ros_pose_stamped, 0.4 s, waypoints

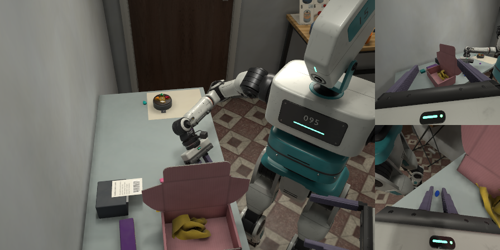R 253 -259 30, 8 70 -70, 99 -11 0, 27. L 409 129 318, 27 -96 -12, -96 -27 6, 128. Base. Camera 989 148 1085, -60 -44 -67, -60 80 0
right_pose: {position: {x: 0.2534, y: -0.2593, z: 0.0296}, orientation: {x: -0.689, y: -0.614, z: -0.288, w: 0.255}}
right_gripper: {position: 0.0270}
left_pose: {position: {x: 0.4093, y: 0.1288, z: 0.3178}, orientation: {x: 0.611, y: -0.434, z: 0.514, w: 0.418}}
left_gripper: {position: 0.1280}
base: {forward: 0.0000, left: 0.0000, turn_left: 0.000}

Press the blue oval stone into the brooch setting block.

right_pose: {position: {x: 0.2546, y: -0.2556, z: 0.0148}, orientation: {x: -0.686, y: -0.620, z: -0.282, w: 0.257}}
left_pose: {position: {x: 0.4091, y: 0.1287, z: 0.3177}, orientation: {x: 0.611, y: -0.434, z: 0.514, w: 0.418}}
base: {forward: -0.0001, left: 0.0000, turn_left: 0.000}
